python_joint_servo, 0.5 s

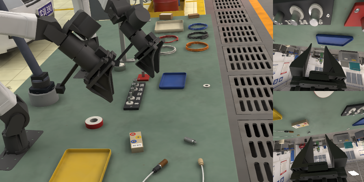R joints 32 -28 135 31 103 15, 309 -178 112, 67 14 -73, -21 98 0, 42. L joints 34 -2 128 16 104 17, 376 122 59, 64 -13 -76, 21 98 0, 42. Camera 644 -1098 563, -24 88 -42, 97 22 -9
right.servo_j([0.560, -0.487, 2.360, 0.549, 1.806, 0.259])
right.gripper.move(0.042)
left.servo_j([0.594, -0.036, 2.229, 0.278, 1.820, 0.297])
left.gripper.move(0.042)

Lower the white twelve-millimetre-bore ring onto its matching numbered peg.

right.gripper.move(0.041)
left.servo_j([0.398, 0.354, 1.768, 0.363, 1.697, 0.165])
